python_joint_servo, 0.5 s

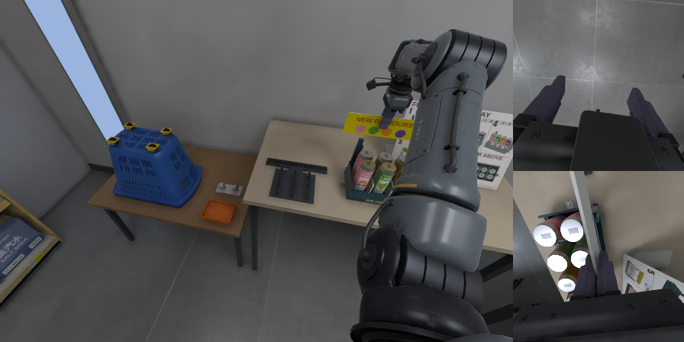R joints 11 122 -92 54 -25 66 -121, -11 -889 1066, 0 0 -100, 11 -99 0, 7. L joints 28 -5 -9 68 0 -96 9, 584 153 746, 0 0 -100, 0 -100 0, 94. Torso joints 387. Base. Head -70 45. Camera 187 -77 1523, 24 -67 -71, -94 -34 0
right.servo_j([0.197, 2.133, -1.599, 0.935, -0.442, 1.160, -2.108])
right.gripper.move(0.007)
left.servo_j([0.493, -0.081, -0.149, 1.179, 0.006, -1.678, 0.164])
left.gripper.move(0.094)
torso.move(0.387)
base.move(0.000, 0.000, 0.000)
head.move(-1.227, 0.784)

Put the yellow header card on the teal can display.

right.servo_j([0.387, 2.066, -1.871, 0.783, -0.363, 1.226, -2.169])
right.gripper.move(0.000)
left.servo_j([0.495, -0.081, -0.150, 1.177, 0.006, -1.678, 0.164])
